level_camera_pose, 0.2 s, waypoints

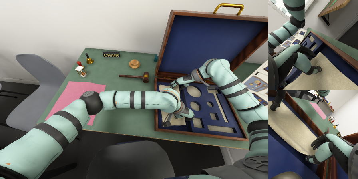R 272 456 291, 0 100 0, -99 0 11, 34, tips 11 16 104, 17 64 105, 3 60 105. L 256 459 115, 17 98 -2, -98 17 10, 36, tips 12 -15 104, 18 -64 105, 4 -63 105. Base. Head -7 44. Camera 488, 2 85 52, 100 -3 0
R568614323500600500401500511034t500500500i500500500m500500500 L564615279517598498402517510036t500500500i500500500m500500500 B500500500 E500500

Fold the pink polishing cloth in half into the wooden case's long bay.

R569614323500600500401500511037t501498500m500503500 L564614279517598498402517510037t501500500m499499500
